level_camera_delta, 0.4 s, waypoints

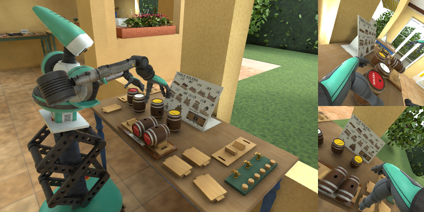R -6 406 909, 0 100 0, 78 0 63, 96, tips 15 -12 123, 21 106 124, 4 106 125, -13 107 122, -28 104 102. L -182 576 1472, -10 35 -93, -99 0 10, 96, tips 15 18 120, 21 -112 121, 4 -112 122, -12 -113 119, -28 -110 99. Base. Camera 712, 1 44 90, 100 -2 0

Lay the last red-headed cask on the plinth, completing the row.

R500500500 L498568483500499500500t500500500i500500499m500500500r500500499l500500499 B500500500
